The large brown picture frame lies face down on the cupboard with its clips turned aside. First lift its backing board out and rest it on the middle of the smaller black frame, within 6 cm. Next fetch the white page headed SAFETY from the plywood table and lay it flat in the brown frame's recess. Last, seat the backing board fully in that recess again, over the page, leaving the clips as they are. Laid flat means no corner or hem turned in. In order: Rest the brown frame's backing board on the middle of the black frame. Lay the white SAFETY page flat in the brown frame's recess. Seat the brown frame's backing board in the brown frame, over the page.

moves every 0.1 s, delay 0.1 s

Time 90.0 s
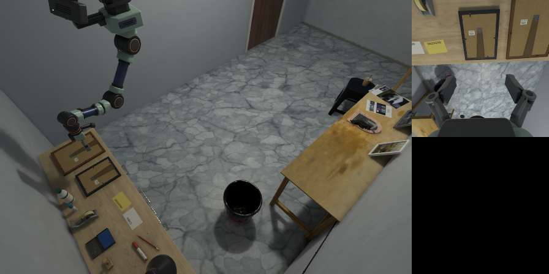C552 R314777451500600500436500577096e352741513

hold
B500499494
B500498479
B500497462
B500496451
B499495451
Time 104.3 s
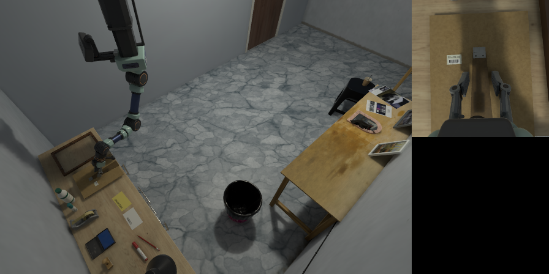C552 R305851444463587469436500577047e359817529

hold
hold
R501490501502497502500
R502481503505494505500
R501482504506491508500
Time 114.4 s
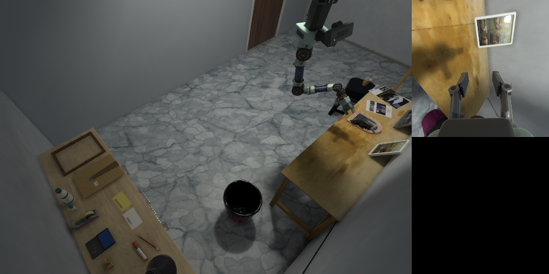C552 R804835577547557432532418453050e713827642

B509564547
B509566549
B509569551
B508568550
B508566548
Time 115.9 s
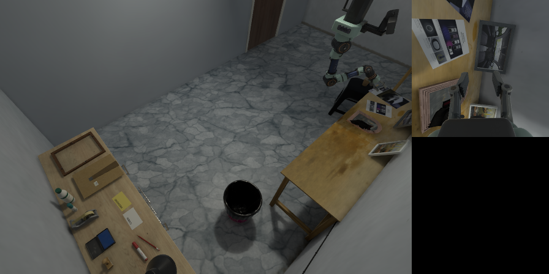C552 R896835649569557456548418469050e784827670

hold
hold
hold
R508521502500499500500
R516542504500498500500
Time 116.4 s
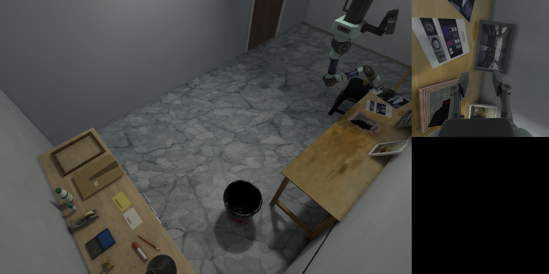C552 R896836648569557456548418469050e784827670

R518550505500497500500
R518549506500497500500
R518551506500497500500
R518550506500497500500
R518550505500497500500
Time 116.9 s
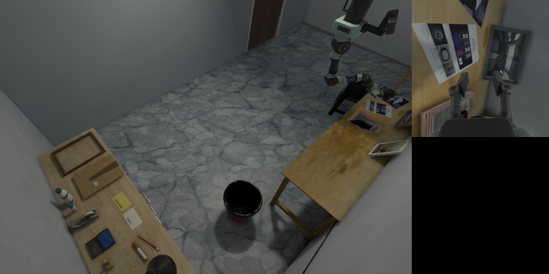C552 R906863651571557459549418472050e790826671

R517547505501497500500
R510528504
R503510502
hold
R500500500500499500500
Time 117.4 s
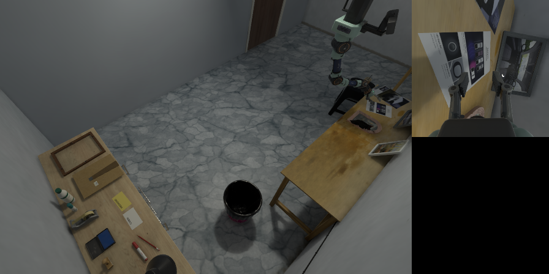C552 R912879652572557461550418473050e797824671

hold
hold
R503507498
R506513496
R508516495
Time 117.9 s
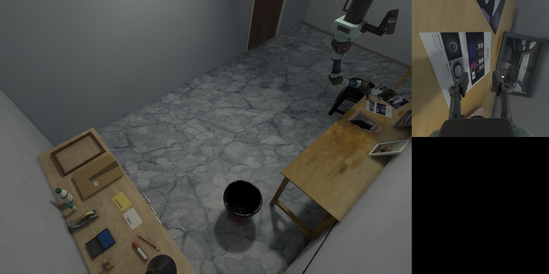C552 R913881652572557462550418473050e799824671

R507515496500499500500
R503514497
R499512500500500501500
R490507507500504501500
R481503513500508500500
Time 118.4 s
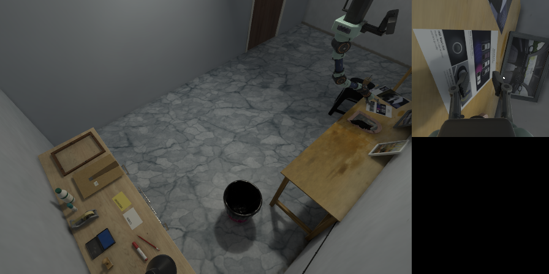C552 R914888651572557460550418472049e803822671

R476502516500510500500
R475501516500511500500
R476500516500511500500
R476500516500511500500
R476501516500511500500
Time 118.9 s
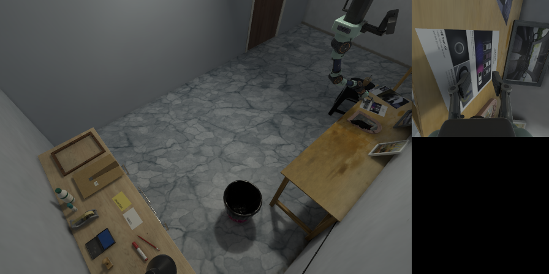C552 R902888659564557449544418464049e796824676

R475501516500511500500
R475501516500511501500
R478499515500510501500
R486493510
R492488505500503500507
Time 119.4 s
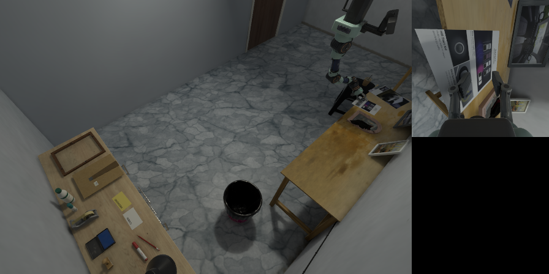C552 R890888667554557438537418457049e792825679

R489489510500501500500
R483492521500500500511
R479495525
R481498522500500500503
R486505516
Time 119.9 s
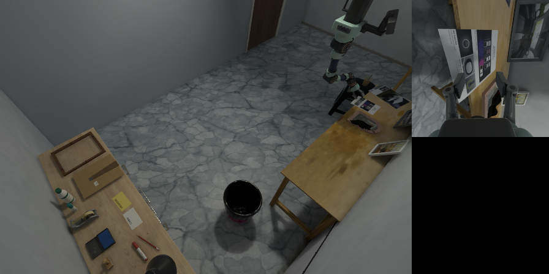C552 R882883676553557438537418456065e786826679

R491514511
R496521505
R499524502
R499515500
R500504500
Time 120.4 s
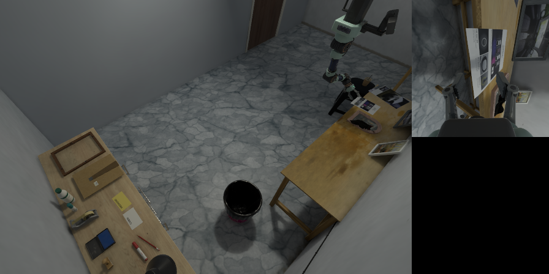C552 R879892680553557437537418456065e788826681

R500501500
hold
hold
R505500496
R510500491
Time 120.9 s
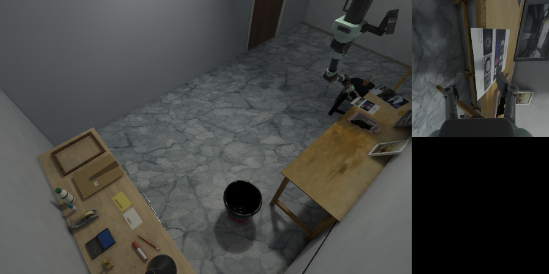C552 R879893680553557438537418456065e789826681

R512499490
R510499491
R506500495
R502500498
hold
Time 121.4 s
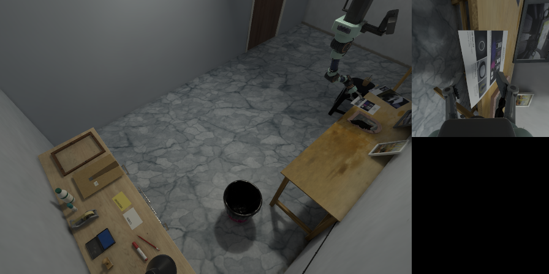C552 R884892676553557438537418456065e792825681

R499500500500500500460
R500500500500500500460
R500500500500500500460
R500500500500500500460
R500500500500500500460
